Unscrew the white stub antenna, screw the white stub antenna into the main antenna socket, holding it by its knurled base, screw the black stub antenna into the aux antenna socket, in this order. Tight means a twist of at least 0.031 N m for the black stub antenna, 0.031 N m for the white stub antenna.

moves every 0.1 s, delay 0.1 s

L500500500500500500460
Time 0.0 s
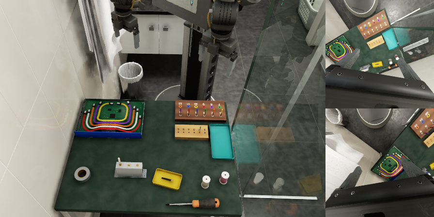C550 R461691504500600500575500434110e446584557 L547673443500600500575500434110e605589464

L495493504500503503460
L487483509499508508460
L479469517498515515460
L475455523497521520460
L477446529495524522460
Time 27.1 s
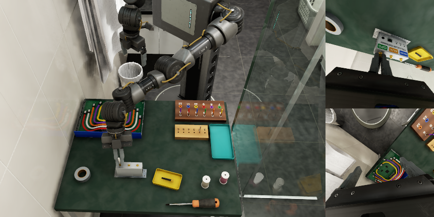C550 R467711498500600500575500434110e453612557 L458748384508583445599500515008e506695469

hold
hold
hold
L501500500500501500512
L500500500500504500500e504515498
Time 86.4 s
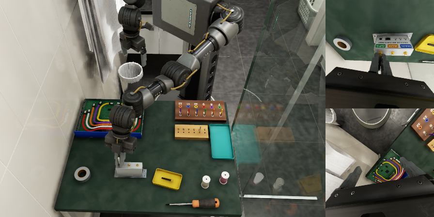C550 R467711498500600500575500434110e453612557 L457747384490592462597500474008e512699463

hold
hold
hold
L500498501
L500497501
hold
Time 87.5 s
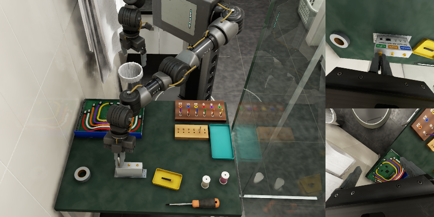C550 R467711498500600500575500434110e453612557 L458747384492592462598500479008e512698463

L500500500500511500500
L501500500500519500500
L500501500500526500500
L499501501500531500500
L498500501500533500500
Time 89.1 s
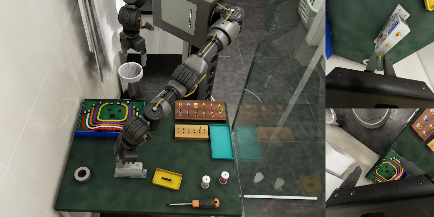C550 R467711498500600500575500434110e453612557 L457747385463592488530500405020e522700455

L500499500500492499500
L500500500500487499500
L500500500500483500500
L500499500500480500500
L500499500500478500500
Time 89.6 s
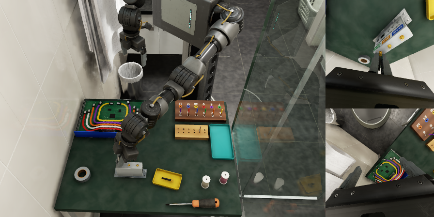C550 R467711498500600500575500434110e453612557 L457747385467592480552500415008e520707458

L500499499500476500500
L501499499500476500500
L501499499500476500500
L501499500500476500500
L501499499500476500500
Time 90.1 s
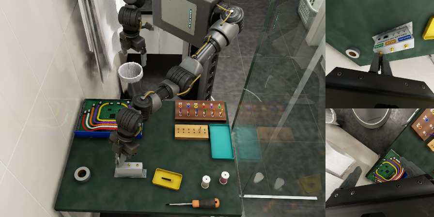C550 R467711498500600500575500434110e453612557 L457747384478592468583501444008e517708462

L501499499500477499500e490482504
L502498500500479499500
L501498500499481500500
L500500500500484500500
L500500500500491500500
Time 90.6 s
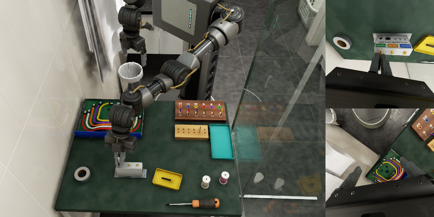C550 R467711498500600500575500434110e453612557 L457746384491592462597500477008e512698463

hold
hold
hold
L504494500500496500500e498495501
L509490500500490500500
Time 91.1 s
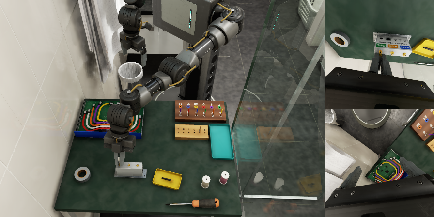C550 R467711498500600500575500434110e453612557 L458746384493592462598500482008e511697463

L517491500500481500500
L525496499500474499500
L529499499500471499500e500495499
L529500499500471499500e502497497
L524501500500474500500e503499496
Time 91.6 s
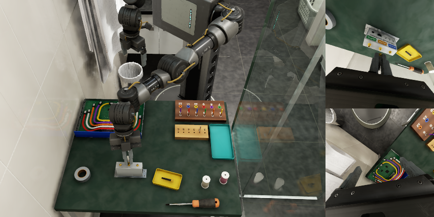C550 R467711498500600500575500434110e453612557 L470744384509592462597500524008e511694463

L519501500500480500500e503499496
L512504501500486500500e503502498
L506506501500491500500e502502498
L502505501e500501498
Le500501499
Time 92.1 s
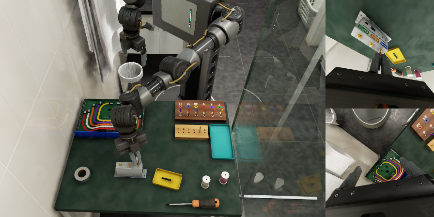C550 R467711498500600500575500434110e453612557 L476745384518592465589500546008e512694462

L500500500500500500500
L500499500
hold
hold
L500502500e501503499
L500503499e503506497
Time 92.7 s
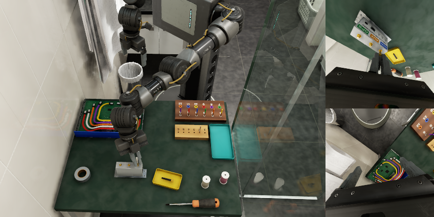C550 R467711498500600500575500434110e453612557 L475746384518592465589500546008e512695462

L500504499e503506497
L500504499e502504498
Le502504498
hold
hold
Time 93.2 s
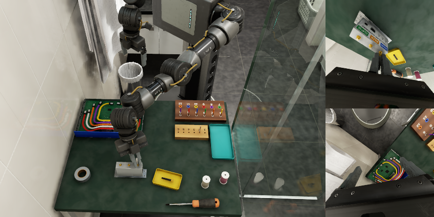C550 R467711498500600500575500434110e453612557 L475747383518592465589500546008e513697461

L500501500500508500500
L500501500500517500500
L500500500500522500500
L500500500500523500500
L500500500500524500500
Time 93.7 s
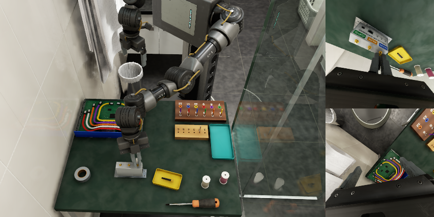C550 R467711498500600500575500434110e453612557 L475747383508592462598500521008e519710460

L500500500500526500500
L500500500500527500500
L500501500500528499500
L500501500500528499500
L499501500499529499500
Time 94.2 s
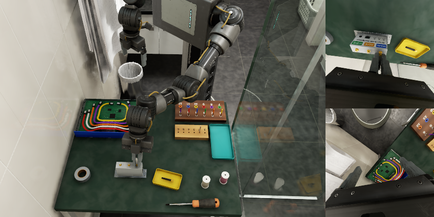C550 R467711498500600500575500434110e453612557 L474747383489592463596501473008e526721460

L499501500499529500500
L499501501500530500500
L499501501500531499500
L499501501499530499500
L499501501499530500500
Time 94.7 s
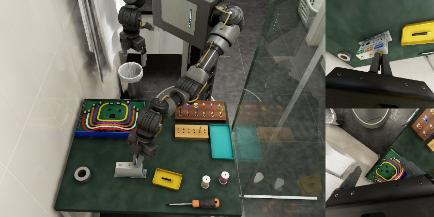C550 R467711498500600500575500434110e453612557 L474747384472592473569501428008e526723461

L499501501500530500500
L499501502500529499500
L499501502499528499500
L500501502500527500500
L500501502500527500500
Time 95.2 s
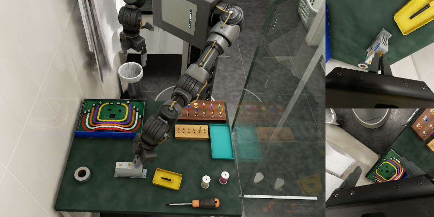C550 R467711498500600500575500434110e453612557 L473747384462592490525501403008e526716458

L500501502500525499500
L501501502500524499500
L500501501500521500500
L500501501500518500500
L500501500500511500500
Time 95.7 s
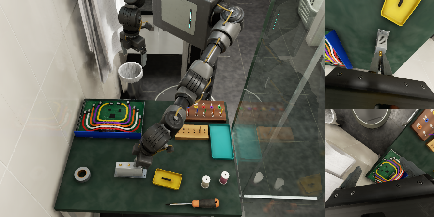C550 R467711498500600500575500434110e453612557 L473747385461592506486500401008e530702450

hold
L500501500
hold
hold
L500501500500499499512
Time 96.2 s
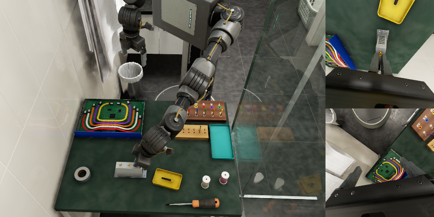C550 R467711498500600500575500434110e453612557 L473747385461592507482500402008e531700449

L500500500500496499500
L500500500500486500500
L500500500500476500500
L500499500500468500500
L499498499499464500500
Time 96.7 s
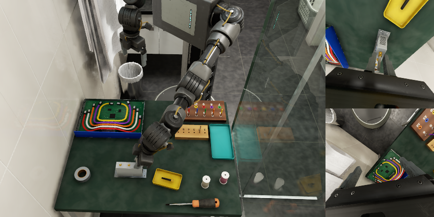C550 R467711498500600500575500434110e453612557 L474747385461592496512501401020e527713455

L499499499500460500500
L499500499500458500500
L501500498500457500500
L502501498500456499500
L503500498500455499500
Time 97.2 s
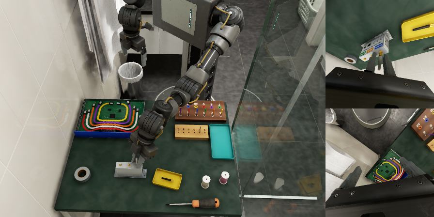C550 R467711498500600500575500434110e453612557 L474747384475592471577500436020e527724461

L503500498500455500500
L503500498500456500500
L503500499500458500500
L502499501500460500500
L502499501500461500500
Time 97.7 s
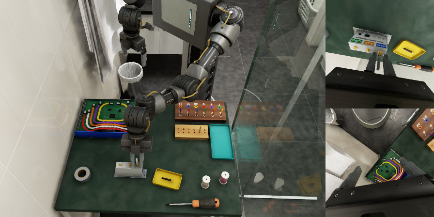C550 R467711498500600500575500434110e453612557 L475747383503592462600500508020e523714459

L501499501500466500500
L500499501500472499500
L499500502500484499500
L499500502500494500500
hold
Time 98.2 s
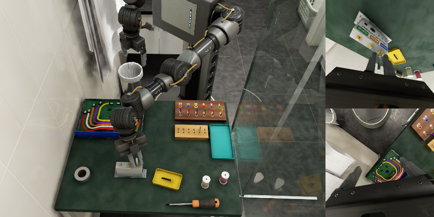C550 R467711498500600500575500434110e453612557 L475747384518592466589500546020e513696462

hold
hold
L500499500500501500480
L500499500500504500500
L501500500500511500500
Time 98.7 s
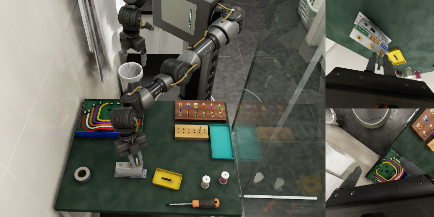C550 R467711498500600500575500434110e453612557 L475747384517592465590500544018e514697461

L501501500500518500500
L500501499500524500500
L500501499500528500500
L500501499499530500500
L500501499499532500500
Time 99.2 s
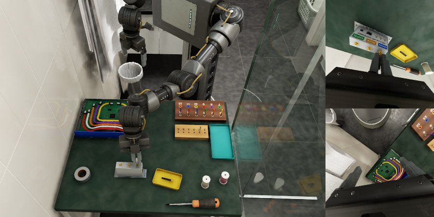C550 R467711498500600500575500434110e453612557 L475747384501592461600501503008e522715460

L500501499500533499500
L500502499500534499500
L499502500499535499500
L499502500499536500500
L499502501499536499500
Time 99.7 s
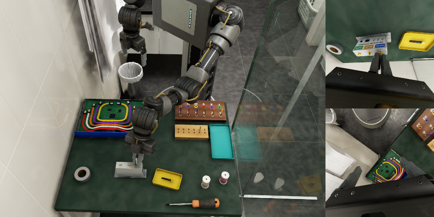C550 R467711498500600500575500434110e453612557 L474747384478592468584501445008e527723461

L499502501499536499500
L499502501500536499500
L499502502500535499500
L499502502499534499500
L499502502500533500500
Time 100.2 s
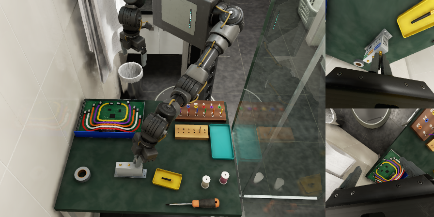C550 R467711498500600500575500434110e453612557 L474747384463592486536500407008e526719459

L500502502500532500500
L500502502500530499500
L500502501500527499500
L500502501500523499500
L500502500499514500500
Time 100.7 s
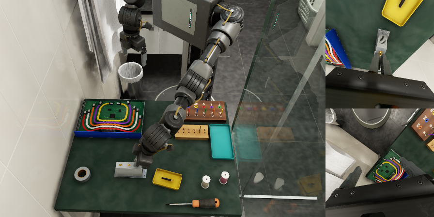C550 R467711498500600500575500434110e453612557 L474747385461592506487500401008e530702450

L500502500
hold
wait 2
L500502500500499499512
L500501500500496499500
L500501500500486500500
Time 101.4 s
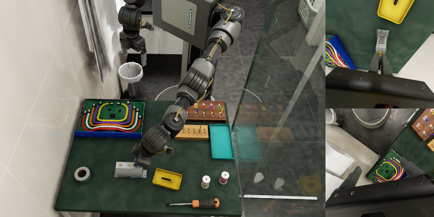C550 R467711498500600500575500434110e453612557 L474747385462592507483500401010e531702450

L500500500500476500500
L499499501500469500500
L498498500500464500500
L499500499500460500500
L500501498500458500500
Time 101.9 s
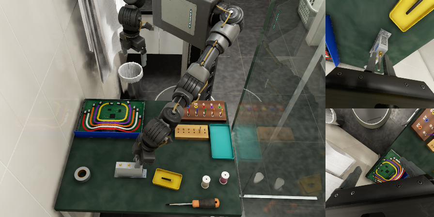C550 R467711498500600500575500434110e453612557 L474746385463592488533500405020e526719459

L501501498500457500500
L501500498500456500500
L502500498500456500500
L503500498500455500500
L503500498500456500500
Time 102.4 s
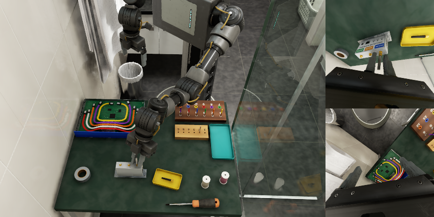C550 R467711498500600500575500434110e453612557 L474747383485592464593500463020e527722460

L503500499500457499500
L502499500500460499500
L502499501500462500500
L501499501500466500500
L500500502500472500500
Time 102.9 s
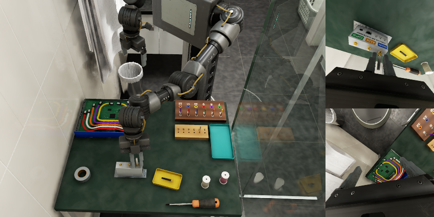C550 R467711498500600500575500434110e453612557 L476747383511592463596500527020e517705460

L499500502500483500500
hold
hold
hold
L500500500500502500480
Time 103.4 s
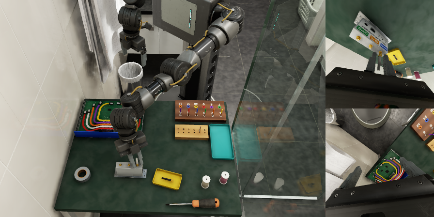C550 R467711498500600500575500434110e453612557 L475747383518592466588500547020e513696461

L500500500500505500500e501507500
L500500500500511500500
L500499500500518500500
L500499500500524500500
L500499499500528500500
